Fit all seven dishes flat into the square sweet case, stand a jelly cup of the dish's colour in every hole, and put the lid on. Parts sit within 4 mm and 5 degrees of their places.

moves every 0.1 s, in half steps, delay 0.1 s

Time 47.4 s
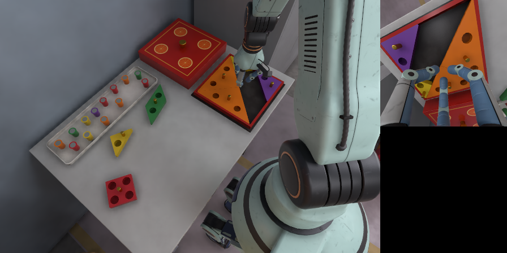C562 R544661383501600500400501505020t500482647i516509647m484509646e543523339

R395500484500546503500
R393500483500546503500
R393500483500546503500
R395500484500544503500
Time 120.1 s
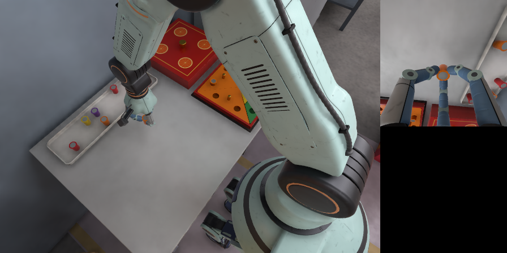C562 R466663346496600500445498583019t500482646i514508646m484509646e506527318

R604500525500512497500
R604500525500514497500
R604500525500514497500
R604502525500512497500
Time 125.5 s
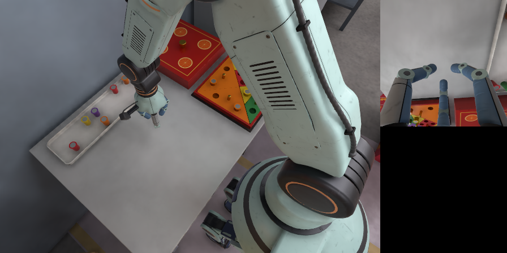C562 R468661344501600500472500596034t500475647i522513647m478512647e507525317

R396500473
R399500472
R397500474
R397500474
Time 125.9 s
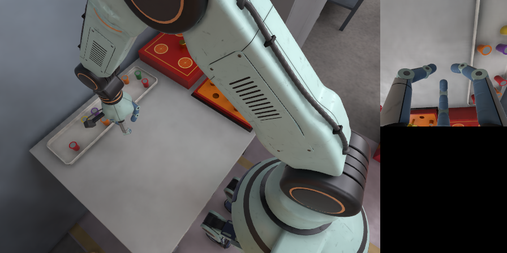C562 R446661338501600499472501596034t500475647i522513647m478512647e497532313

R396500473
R397500471
R399504472
R400508473
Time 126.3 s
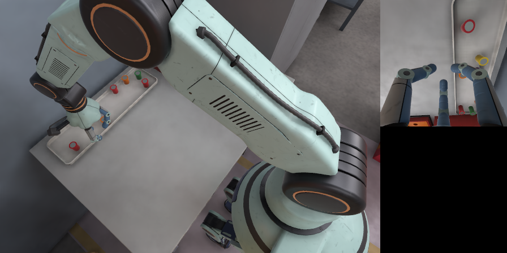C562 R423661332501600499472501596034t500475647i522513647m478512647e486542310

R405522477
R417534478
R450540488
R482536497
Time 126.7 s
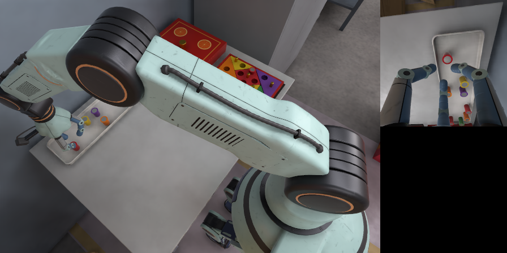C562 R403665327501600499472501596034t500475647i522513647m478512647e475559307

R497520500
R500506500
hold
hold
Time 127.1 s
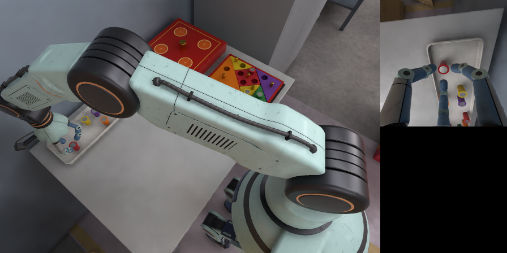C562 R400670326500600499472501596034t500475647i522513647m478512647e473564307

hold
R502506501
R502514501
R502520501
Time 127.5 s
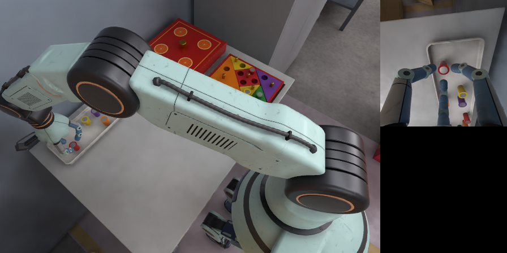C562 R400671326500600499472501596034t500475647i522513647m478512647e473564307

R500522500t500501499i498499499m501499499
R500516500t500505499i494496498m506497498
R500510500t500505500i496497500m504498500
R500506500t500501500i499500500m501500500
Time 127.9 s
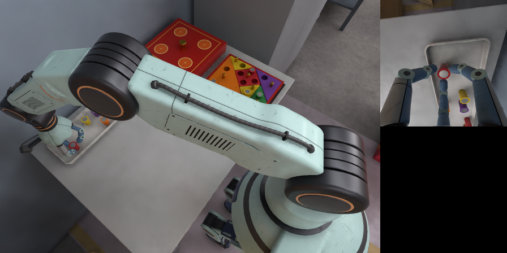C562 R401675326500600499472501596028t500478646i519511646m481511646e472567307

R500504500t500503499i496498499m504498499
Rt500508497i490494495m510494496
R500498500t500509496i488493494m512493494
R500484500i490494495m510494495
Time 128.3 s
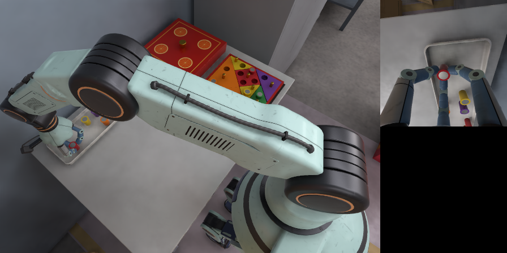C562 R401675326500600499472501596020t500481645i516509645m485509645e472567307

R506464502t500507497m509495496
R526446515
R551440528
R576454542
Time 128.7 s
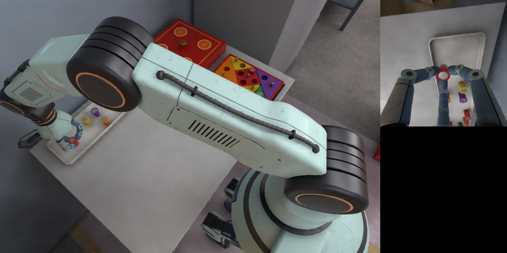C562 R404667328500600499471500596020t500482645i515509645m485509645e475561308

R593476549
R598490553
R598498553
R600500554
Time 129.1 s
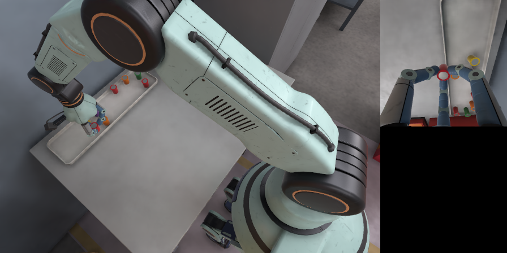C562 R424662339499600499472500596020t500482645i515509645m485509645e485545313

R598500553
R600500554
R600500554
R601500552
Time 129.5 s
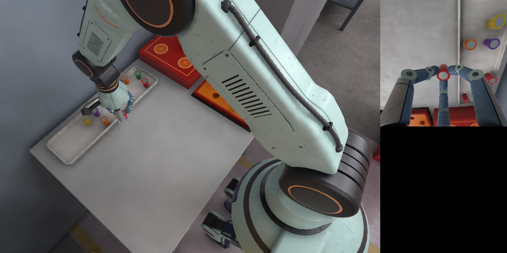C562 R446662350499600499471501596019t500482645i515509645m485509645e496536319

R599500551
R598500553
R598500553
R600500554
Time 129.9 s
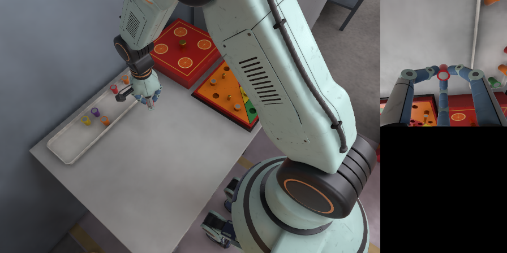C562 R468662362499600499472501596019t500482645i515509645m485509645e506531325

R600502554
R600500554
R600500554
R600500554
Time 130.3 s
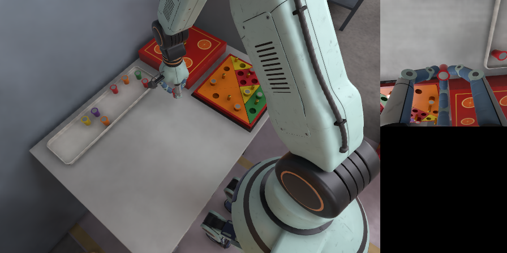C562 R490662373499600499472501596019t500482645i515509645m485509645e516528331

R600500554
R600500554
R601500552
R599500551
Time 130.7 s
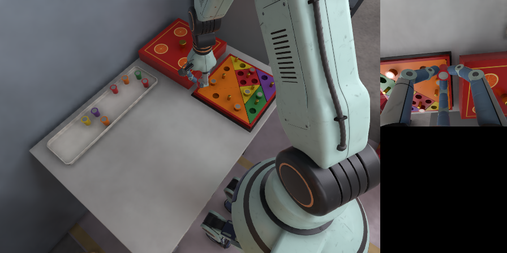C562 R511662385499600499472501596019t500482645i515509645m485509645e526528338

R598500553
R600502554
R600504554
R595512550
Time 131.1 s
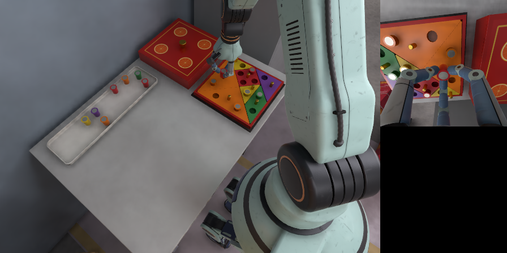C562 R533662396499600499472501596019t500482645i515509645m485509645e537529344

R587522544502502497500
R562528534
R533528519501500498500
R512518507
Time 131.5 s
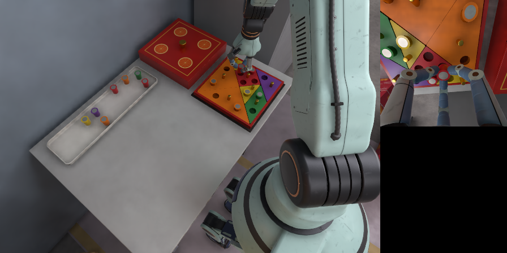C562 R549667405499600499472501596019t500482645i515509645m485509645e546535351

hold
hold
hold
hold
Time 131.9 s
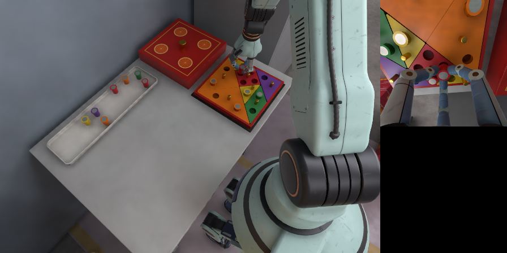C562 R550669405500600499472501596019t500482645i515509645m485509645e547537353

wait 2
R500506500
R499512502
R499516502
R500518500
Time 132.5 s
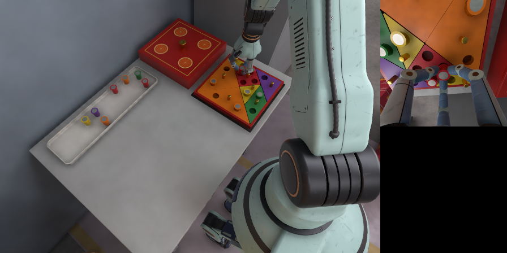C562 R550670405500600499472501596019t500482645i515509645m485509645e547537354

R500518500
R500518500
Ri491495496m510495495
hold
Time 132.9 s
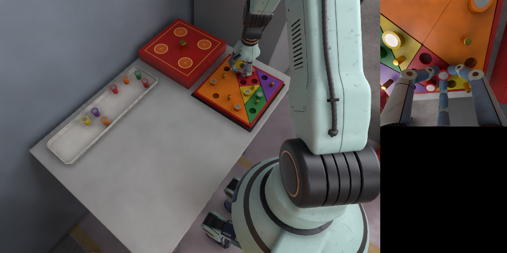C562 R550674405500600499472501596019t500482645i515509645m485509645e547540356

hold
hold
Rt500503499i495498498m505497498
R500498500t500499500i499500500m500499500
Rt500498500i502501500m498501500
